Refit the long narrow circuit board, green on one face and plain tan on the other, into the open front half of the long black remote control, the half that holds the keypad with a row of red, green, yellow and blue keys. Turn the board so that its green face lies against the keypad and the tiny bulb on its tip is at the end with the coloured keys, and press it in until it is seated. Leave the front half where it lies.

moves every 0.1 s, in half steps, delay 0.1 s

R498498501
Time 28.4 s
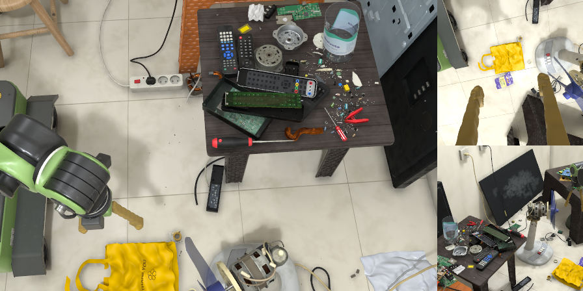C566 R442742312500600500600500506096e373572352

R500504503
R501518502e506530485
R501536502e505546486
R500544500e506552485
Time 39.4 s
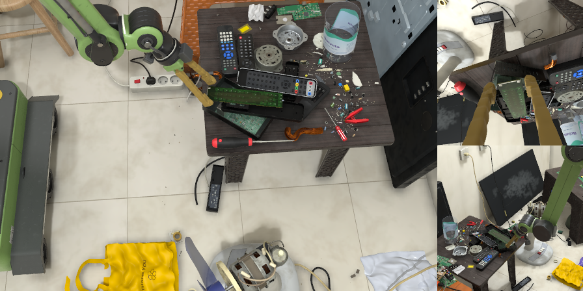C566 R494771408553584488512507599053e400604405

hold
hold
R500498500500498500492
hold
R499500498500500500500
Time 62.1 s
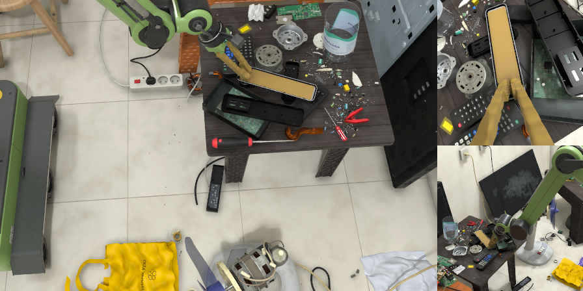C566 R519775426551586494468512406000e407615411

R499488498
R499484498
R499472498
R497456500501500502540
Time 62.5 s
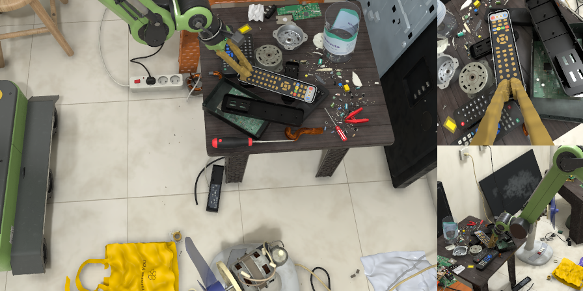C566 R519772426551586494468512406000e406614411

R493442501500500500540
R490436503500500500540
R488440504500500500540
R490456503500500500540
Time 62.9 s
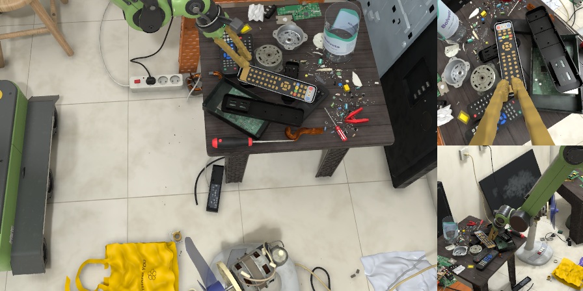C566 R517759427550586494468512406007e400605410

R496476501500500500540
R500492500502500499540
R500500500502500499540
R499500498500500500540
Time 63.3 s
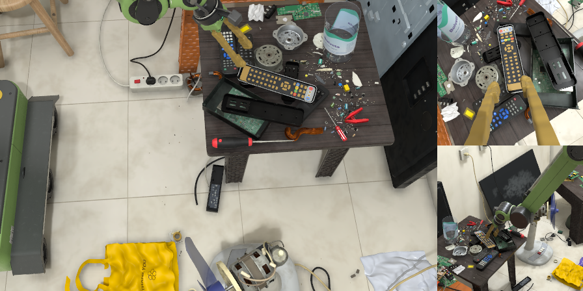C566 R516755427550586494468513406042e396600409

R500500497500500500540
R500498497500500500540
hold
hold
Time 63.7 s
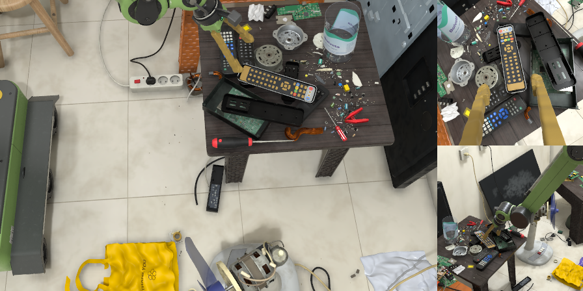C566 R516755427550586494467512406078e396600409

hold
hold
hold
hold
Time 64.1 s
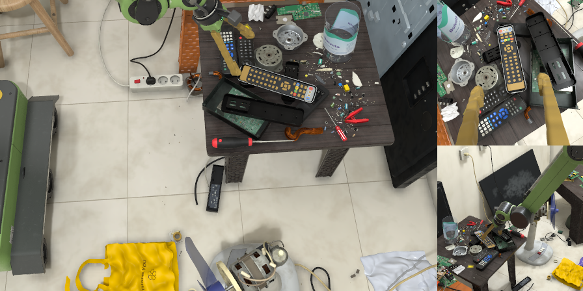C566 R516755427550586494467512406096e396600409

hold
hold
hold
hold
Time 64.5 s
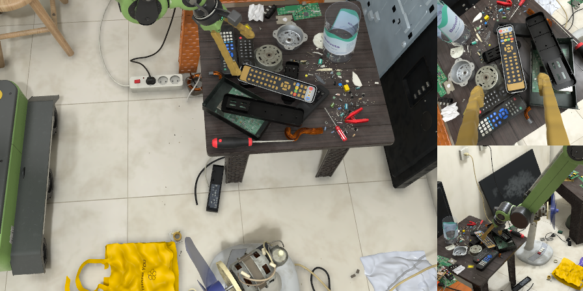C566 R516755427550586494467512406096e396600409

hold
hold
hold
hold
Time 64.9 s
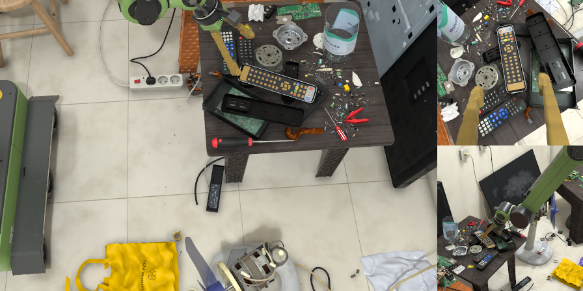C566 R516755427550586494467512406096e396600409

done
